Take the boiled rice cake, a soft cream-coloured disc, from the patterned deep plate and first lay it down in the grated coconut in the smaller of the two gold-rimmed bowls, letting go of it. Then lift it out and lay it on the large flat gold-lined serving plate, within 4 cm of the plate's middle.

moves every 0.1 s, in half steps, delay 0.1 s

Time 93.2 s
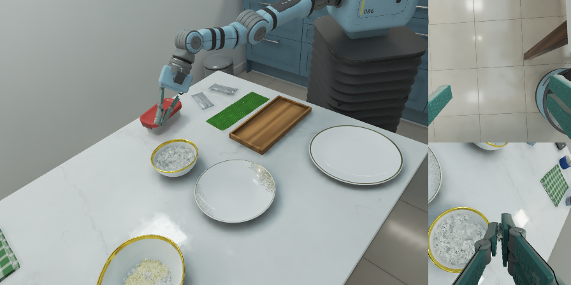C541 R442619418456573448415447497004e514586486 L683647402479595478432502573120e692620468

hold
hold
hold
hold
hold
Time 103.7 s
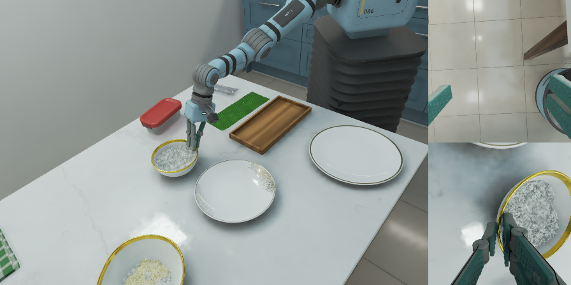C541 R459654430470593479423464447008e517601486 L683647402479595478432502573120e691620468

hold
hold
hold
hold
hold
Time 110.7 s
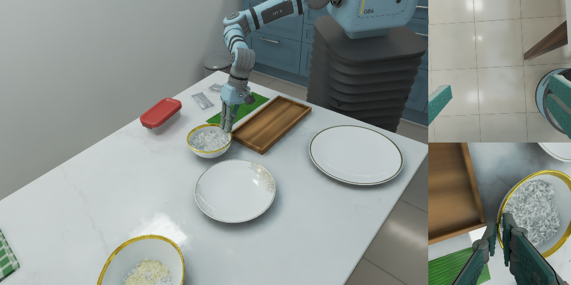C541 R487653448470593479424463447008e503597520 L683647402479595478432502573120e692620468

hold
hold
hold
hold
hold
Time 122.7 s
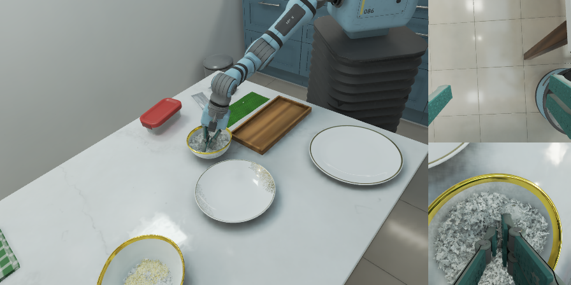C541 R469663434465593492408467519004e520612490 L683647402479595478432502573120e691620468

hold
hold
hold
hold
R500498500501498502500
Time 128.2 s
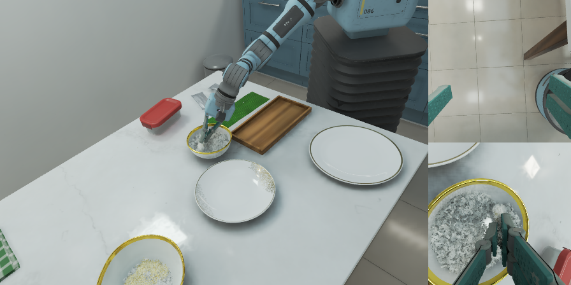C541 R468652435449585489414449507003e518615496 L683647402479595478432502573120e691620468

hold
hold
hold
hold
hold
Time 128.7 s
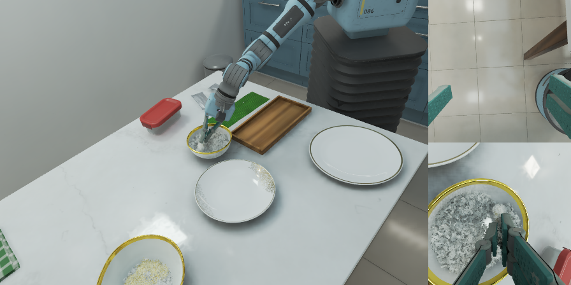C541 R468652435449585489414449507003e518615496 L683647402479595478432502573120e691620468

hold
hold
hold
hold
hold
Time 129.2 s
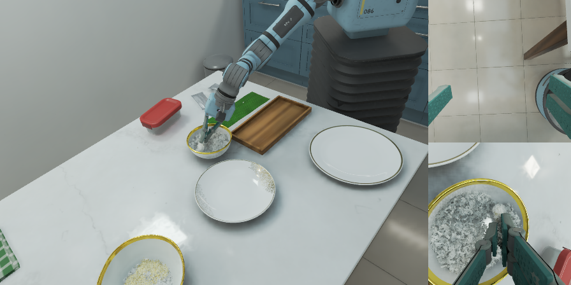C541 R468652435449585489414449507003e518615496 L683647402479595478432502573120e691620468

hold
R500496500501500502500
R500490500502498504500
R503484501502496504500
R501482502502496505500
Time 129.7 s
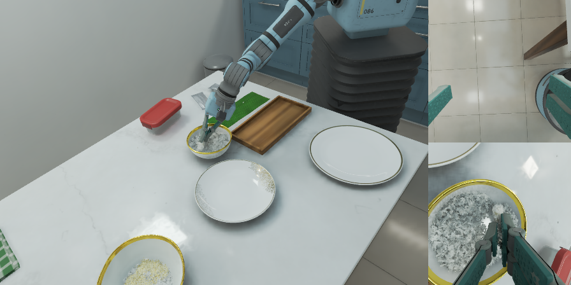C541 R468651434448585489415448506003e518615496 L683647402479595478432502573120e691620468

R500482500504498505500
R502484499504496505500
R503484501502496505500
R503482501502496505500
R503482501502496505500
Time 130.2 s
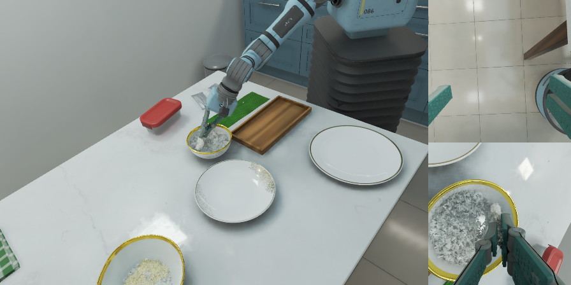C541 R469646435444582490417444501003e518615496 L683647402479595478432502573120e691620468

R504482500502496505500
R507480501505496507500
R510478502506496508500
R511474504506494508500
R511472504506494508500
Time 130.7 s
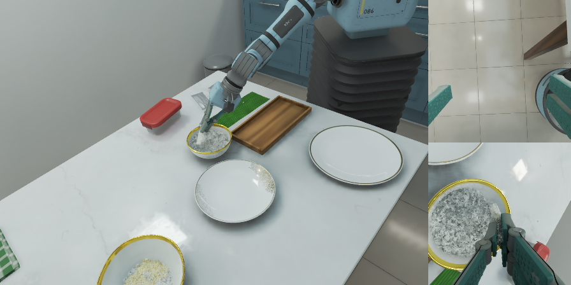C541 R470641435439579490421439495003e518615496 L683647402479595478432502573120e691620468

R510474502503494507500
R510478502503496507500
R507484501505498507500
R506488499504498505500
hold
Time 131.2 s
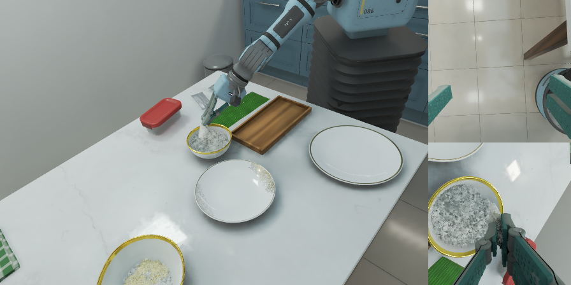C541 R473635435435575490426434489003e519615496 L683647402479595478432502573120e691620468

hold
hold
hold
hold
hold
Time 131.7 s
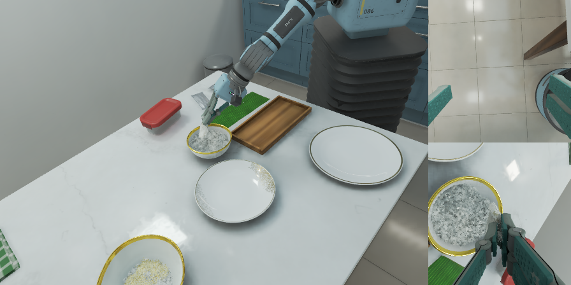C541 R473634435434575491426434489003e519616495 L683647402479595478432502573120e691620468

hold
hold
hold
hold
hold
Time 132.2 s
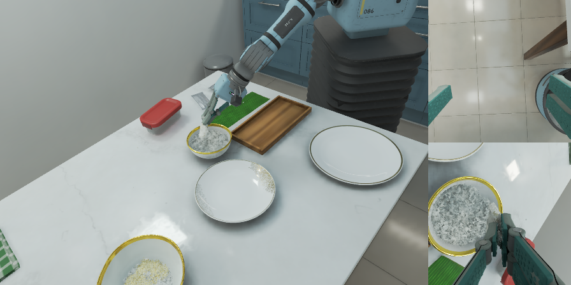C541 R473634435434575491426434489003e519616495 L683647402479595478432502573120e692620468

hold
hold
hold
hold
hold
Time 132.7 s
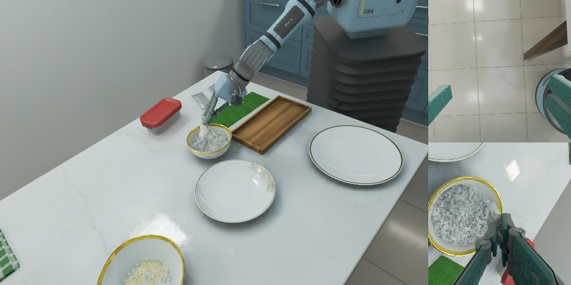C541 R473634435434575491426434489003e519616495 L683647402479595478432502573120e691620468

hold
hold
hold
hold
hold
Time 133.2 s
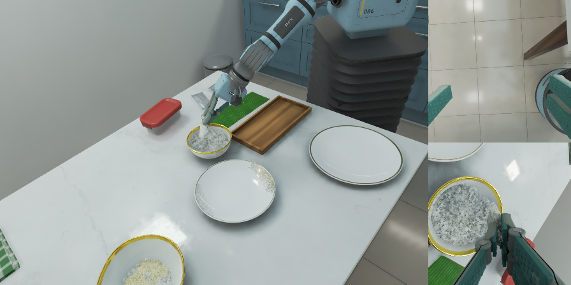C541 R473634435434575491426434489003e519616495 L683647402479595478432502573120e691620468

hold
hold
hold
hold
hold
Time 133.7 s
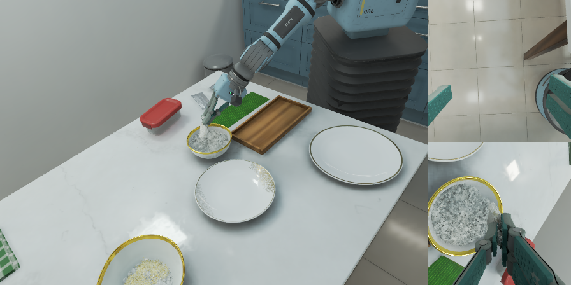C541 R473634435434575491426434489003e519616495 L683647402479595478432502573120e691620468

hold
hold
hold
hold
hold
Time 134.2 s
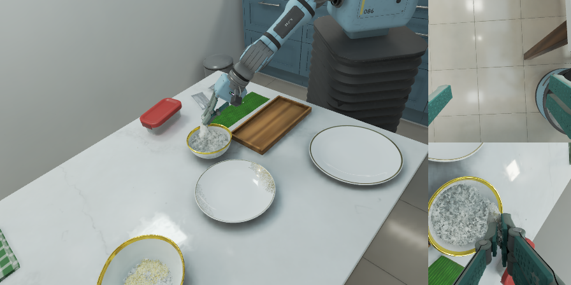C541 R473634435434575491426434489003e519616495 L683647402479595478432502573120e691620468

hold
hold
hold
hold
hold
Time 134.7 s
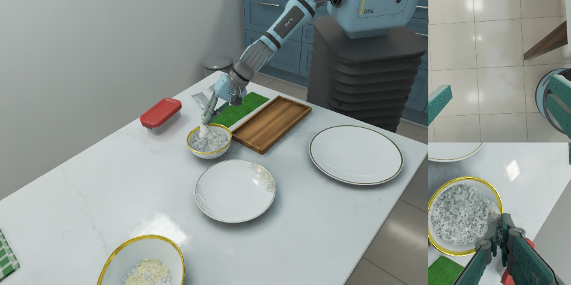C541 R473634435434575491426434489003e519616495 L683647402479595478432502573120e691620468

hold
hold
hold
hold
hold
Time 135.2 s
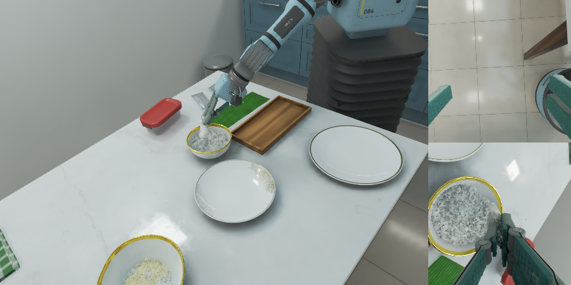C541 R473634435434575491426434489003e519616495 L683647402479595478432502573120e691620468

hold
hold
hold
hold
hold
